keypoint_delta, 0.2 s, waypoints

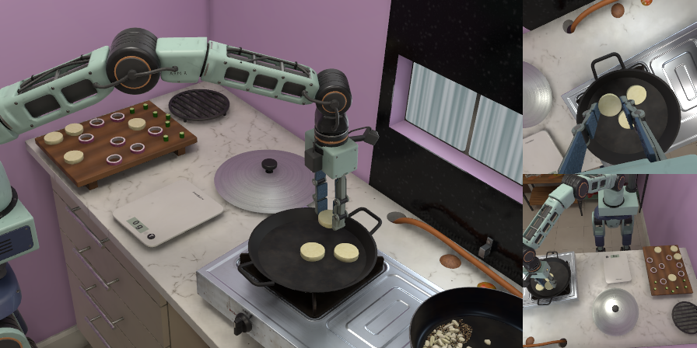R 154 921 1187, 6 100 4, 52 0 -86, 47. Base. Camera 1101, 1 57 82, 100 -2 0

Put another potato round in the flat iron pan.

R500509501502500496498500504 B500500500
